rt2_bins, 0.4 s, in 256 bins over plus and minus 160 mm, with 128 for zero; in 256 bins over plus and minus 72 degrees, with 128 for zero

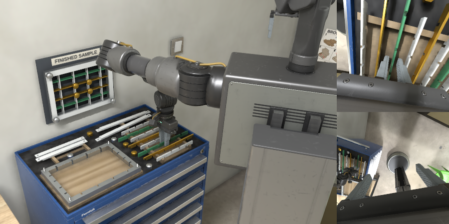R 488 12 497, 0 0 -100, 0 -100 0, 110. L 382 431 24, 0 0 -100, 55 83 0, 20. Base. Camera -797 114 850, 85 22 -49, 26 -96 3

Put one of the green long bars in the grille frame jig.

0 128 128 128 128 128 128 0 127 128 128 128 128 128 254 128 128 128
